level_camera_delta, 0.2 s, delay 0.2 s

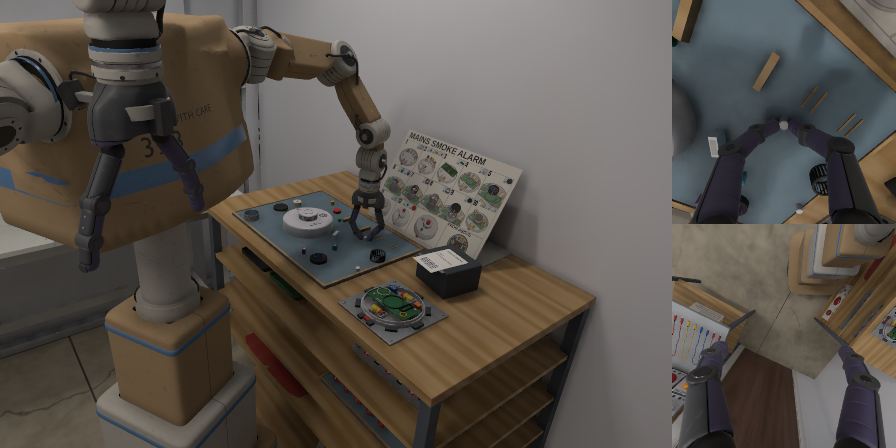R -181 243 463, 0 100 0, 44 0 90, 126, tips 0 -74 146, 0 74 147. L 116 683 1287, 0 100 0, 96 0 -28, 8, tips 0 13 146, 0 -12 146. Base. Camera 707, 2 45 89, 100 -5 0

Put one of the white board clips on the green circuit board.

R500500501i500500500 L501465489500502500492t500494497i500511496 B500500500
